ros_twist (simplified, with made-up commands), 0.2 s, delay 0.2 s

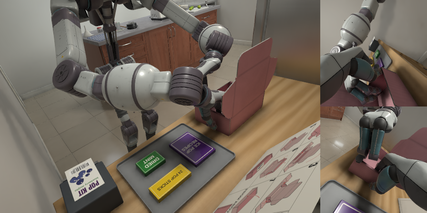R 796 -91 919, 8 13 -99, -1 99 13, 16, tips 22 40 153, 29 76 154, 6 77 155. L 736 -91 966, 44 -31 -84, 14 95 -27, 0, tips 48 -67 134, 28 -58 73, 8 -50 80. Base. Camera 1120 -558 1363, -68 49 -54, 65 75 -14

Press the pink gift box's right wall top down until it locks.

right_twist: {linear: {x: 0.000, y: 0.000, z: 0.000}, angular: {x: 0.00, y: 0.00, z: 0.00}}
right_gripper: {position: 0.030}
right_thumb: {thumb_x: 0.000, thumb_y: -0.020, thumb_z: -0.003}
right_index: {index_x: 0.003, index_y: 0.031, index_z: 0.000}
right_middle: {middle_x: 0.000, middle_y: 0.018, middle_z: 0.000}
left_twist: {linear: {x: -0.009, y: 0.000, z: 0.005}, angular: {x: 0.00, y: 0.00, z: -0.01}}
left_gripper: {position: 0.000}
left_thumb: {thumb_x: -0.004, thumb_y: -0.023, thumb_z: -0.014}
left_index: {index_x: 0.003, index_y: 0.006, index_z: 0.006}
left_middle: {middle_x: 0.000, middle_y: 0.000, middle_z: 0.000}
cmd_vel: {linear: {x: 0.000, y: 0.000}, angular: {z: 0.00}}
